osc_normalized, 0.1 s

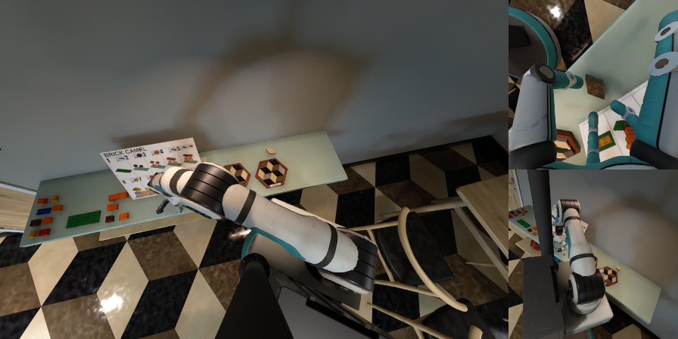R 58 641 60, 0 0 -100, 88 48 0, 58, tips 0 -37 139, 113 -37 129, 22 30 139, -22 30 139, -113 -37 129. Base. Camera -5 216 936, 38 16 -91, 40 -92 0

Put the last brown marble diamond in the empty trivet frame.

[0.002, -0.001, -0.021, 0.000, 0.000, 0.000, 0.26, 0.000, 0.000, 0.000, 0.000, 0.000, 0.000, 0.000, 0.000, 0.000, 0.000, 0.000, 0.000, 0.000, 0.000, 0.000, 0.000, 0.000, 0.000]
